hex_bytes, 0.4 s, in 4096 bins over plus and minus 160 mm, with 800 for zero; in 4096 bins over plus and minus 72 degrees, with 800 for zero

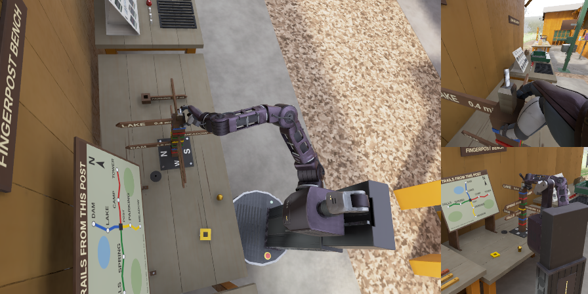R 19 900 464, -65 75 -12, -18 0 98, 47, tips 12 9 105, 20 69 105, 6 69 106, -8 36 47, -19 36 42. Base. Camera 1303, 19 91 36, 98 -20 0

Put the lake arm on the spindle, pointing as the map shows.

8008008008008008001857F57697F680088380180088A8028027F683F80A7DE837800800800
